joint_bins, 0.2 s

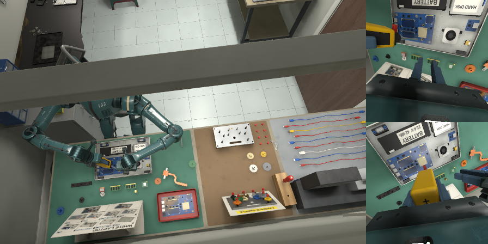R joints 100 8 -85 88 103 -82 75, 420 91 226, -1 25 -97, -11 96 25, 42. L joints 77 61 -66 111 -80 89 -122, 430 221 183, 3 -32 -95, -14 94 -32, 22. Torso joints 379. Base. Camera 659 643 1529, -39 -9 -92, -14 99 -3

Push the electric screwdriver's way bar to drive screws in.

134 88 120 87 126 110 121 74 123 149 126 137 119 136 122 50 128 128 128 128
